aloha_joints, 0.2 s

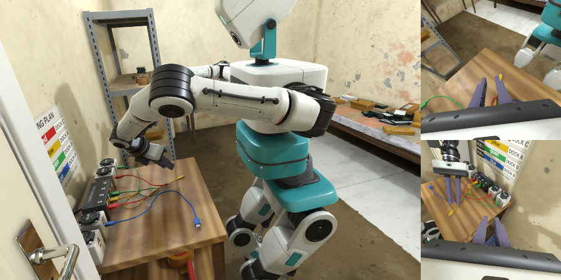R joints 100 92 -94 118 -70 53 -26, 461 -301 182, 48 52 -71, 74 -68 0, 19. L joints 108 5 -133 76 -9 55 -100, 412 -86 72, -39 -52 -76, -80 60 0, 25. Torso joints 311. Base. Camera 347 692 511, -13 -90 -41, -98 17 -7
[1.892, 0.079, -2.317, 1.332, -0.153, 0.952, -1.751, 0.20, 1.747, 1.601, -1.646, 2.067, -1.217, 0.930, -0.450, 0.15, 0.311, 0.000, 0.000, 0.000]

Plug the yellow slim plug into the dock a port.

[1.828, 0.067, -2.228, 1.263, -0.287, 1.085, -1.777, 0.20, 1.747, 1.601, -1.647, 2.066, -1.216, 0.929, -0.451, 0.15, 0.312, 0.000, 0.000, 0.000]
